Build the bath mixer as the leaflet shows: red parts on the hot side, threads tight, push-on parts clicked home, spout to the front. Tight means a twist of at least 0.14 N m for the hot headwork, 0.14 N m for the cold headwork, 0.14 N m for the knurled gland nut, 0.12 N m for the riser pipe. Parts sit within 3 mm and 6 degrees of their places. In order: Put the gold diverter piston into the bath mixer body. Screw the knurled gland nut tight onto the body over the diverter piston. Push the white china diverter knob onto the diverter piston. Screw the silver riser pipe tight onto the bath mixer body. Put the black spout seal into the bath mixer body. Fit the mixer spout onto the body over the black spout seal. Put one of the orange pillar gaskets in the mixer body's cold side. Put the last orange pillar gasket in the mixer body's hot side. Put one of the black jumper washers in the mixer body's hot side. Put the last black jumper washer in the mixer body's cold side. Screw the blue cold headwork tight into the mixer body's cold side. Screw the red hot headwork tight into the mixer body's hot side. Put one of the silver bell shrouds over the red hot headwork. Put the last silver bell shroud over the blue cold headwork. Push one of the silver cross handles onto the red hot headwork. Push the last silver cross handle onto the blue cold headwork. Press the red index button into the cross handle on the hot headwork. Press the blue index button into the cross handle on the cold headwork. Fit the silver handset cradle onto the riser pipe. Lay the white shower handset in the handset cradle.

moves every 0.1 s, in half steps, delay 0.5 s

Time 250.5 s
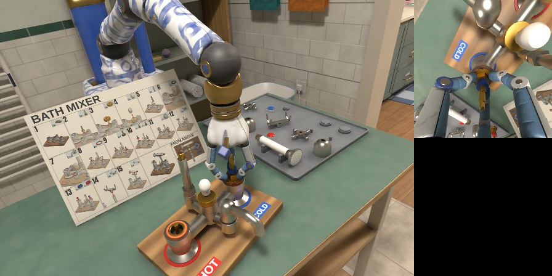C531 R499598369500600500425500566026t500479646i519509647m486514646e456508432

R500500500500496500500t500501500
R500500500500478500500
R500500500500454500500
R498498500500428500500
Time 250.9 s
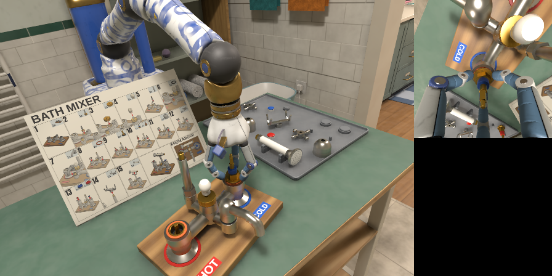C531 R500598369500600500429500570041t500471647i524514646m475515647e456507432

R498498500500408500500
R500500500498398500500
R500500500498396500500e480502484
R500498500500396502500
